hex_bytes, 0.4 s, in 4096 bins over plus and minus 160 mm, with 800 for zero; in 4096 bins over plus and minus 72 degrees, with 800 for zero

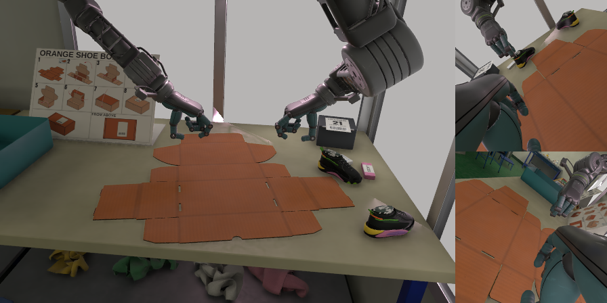R 196 396 905, -12 99 -1, -99 -12 -5, 23, tips 17 21 106, 16 74 107, 6 44 74, -10 40 65. L -85 401 903, 10 100 2, -99 10 -5, 22, tips 16 -21 106, 17 -74 107, 6 -43 74, -10 -40 66. Base. Camera 495, 2 43 90, 100 -4 0

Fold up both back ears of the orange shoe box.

82780E9517E98007ACBF27F67F07FF80181E80C8008038138007FC814945AA690182C7F97BEBE0800800800800800800800800800800800800800800800
